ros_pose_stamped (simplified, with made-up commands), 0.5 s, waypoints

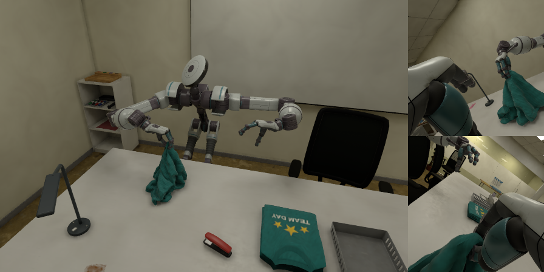R 709 -4 261, 4 38 -92, 11 92 39, 1, tips 24 50 151, 28 72 154, 6 71 155. L 603 473 335, 30 -57 -76, -34 68 -65, 119, tips 22 14 152, 30 -130 154, 6 -130 154. Base. Camera 1900 529 1051, -85 -22 -49, -26 97 1
right_pose: {position: {x: 0.7091, y: -0.0038, z: 0.2609}, orientation: {x: 0.056, y: 0.979, z: 0.197, w: 0.011}}
right_gripper: {position: 0.0010}
right_thumb: {thumb_x: 0.0239, thumb_y: 0.0497, thumb_z: 0.1514}
right_index: {index_x: 0.0284, index_y: 0.0715, index_z: 0.1545}
right_middle: {middle_x: 0.0057, middle_y: 0.0706, middle_z: 0.1548}
left_pose: {position: {x: 0.6027, y: 0.4729, z: 0.3353}, orientation: {x: -0.219, y: 0.913, z: -0.334, w: 0.086}}
left_gripper: {position: 0.1190}
left_thumb: {thumb_x: 0.0216, thumb_y: 0.0135, thumb_z: 0.1519}
left_index: {index_x: 0.0299, index_y: -0.1297, index_z: 0.1536}
left_middle: {middle_x: 0.0058, middle_y: -0.1302, middle_z: 0.1545}
base: {forward: 0.0000, left: 0.0000, turn_left: 0.000}

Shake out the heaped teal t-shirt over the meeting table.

right_pose: {position: {x: 0.7092, y: -0.0034, z: 0.2616}, orientation: {x: 0.059, y: 0.978, z: 0.200, w: 0.013}}
right_gripper: {position: 0.0000}
right_thumb: {thumb_x: 0.0250, thumb_y: 0.0761, thumb_z: 0.1399}
right_index: {index_x: 0.0289, index_y: 0.0489, index_z: 0.1446}
right_middle: {middle_x: 0.0060, middle_y: 0.0592, middle_z: 0.1488}
left_pose: {position: {x: 0.6019, y: 0.4733, z: 0.3347}, orientation: {x: -0.221, y: 0.913, z: -0.331, w: 0.083}}
base: {forward: -0.0003, left: 0.0004, turn_left: 0.000}
